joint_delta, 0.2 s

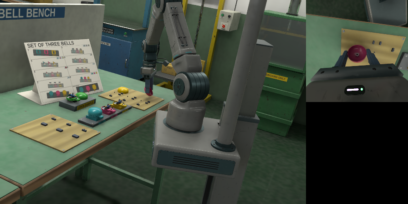R joints 56 35 -17 106 5 44 -60, 214 -455 50, -13 3 -99, 22 97 0, 58. Torso joints 482. Base. Camera 225 1330 595, -2 -95 -32, -99 -3 15

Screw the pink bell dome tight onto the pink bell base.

R597468574544572434381494 B500500500
